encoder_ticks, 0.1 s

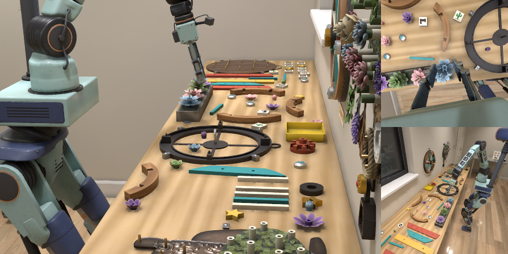R joints -48 30 9 103 -25 40 68, 379 408 957, 25 2 -97, 10 -99 0, 49. Torso joints 373. Base. Camera 650 -1540 1368, -15 95 -29, 99 15 -3
1498,2393,2150,3222,1760,2504,2826,49,373,0,0,2048

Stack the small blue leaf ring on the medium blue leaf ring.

1463,2404,2153,3200,1757,2523,2861,47,373,0,0,2048
